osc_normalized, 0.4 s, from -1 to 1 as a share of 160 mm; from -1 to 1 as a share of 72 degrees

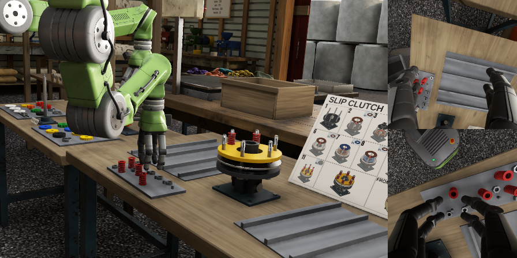R 423 -101 893, 0 0 -100, 62 79 0, 34, tips 18 -25 146, 18 25 147, -18 24 146, -18 -25 147. L 662 136 1035, 0 0 -100, 99 -13 0, 126, tips 19 74 147, 18 -74 147, -18 -74 146, -18 74 147. Base. Camera -482 -799 1250, 83 52 -22, 54 -84 6

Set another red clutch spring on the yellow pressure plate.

[-0.015, 0.036, -0.035, -0.004, -0.006, -0.007, 0.47, 0.000, 0.000, 0.000, 0.000, 0.000, 0.000, 0.000, 0.000, 0.000, 0.000, 0.000, 0.000, 0.000, 0.000, 0.000, 0.000, 0.000, 0.000, -1.00, 0.000, 0.000, 0.000, 0.000, 0.000, 0.000, 0.000, 0.000, 0.000, 0.000, 0.000, 0.000, 0.000, 0.000, 0.000]
